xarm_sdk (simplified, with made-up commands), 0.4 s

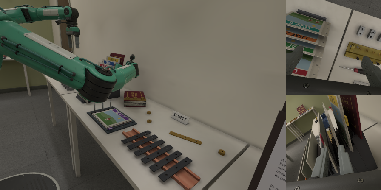R 692 -104 227, 19 97 -17, 91 -24 -33, 18. L 543 197 363, 0 0 -100, 0 100 0, 110. Base. Camera 97 -930 395, 69 66 -31, 70 -71 6
right.set_servo_cartesian([691.7, -103.6, 226.8, -117.5, -68.2, 14.8])
right.set_gripper_position(140)
left.set_servo_cartesian([543.3, 197.3, 363.4, 180.0, -0.1, 180.0])
left.set_gripper_position(850)
base.move(0.0, 0.0, 0.0)

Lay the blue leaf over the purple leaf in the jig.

right.set_servo_cartesian([711.5, -91.8, 245.1, -90.4, -77.6, -5.9])
left.set_servo_cartesian([543.5, 198.0, 363.1, 179.9, -0.1, 180.0])
base.move(0.0, 0.1, 0.0)
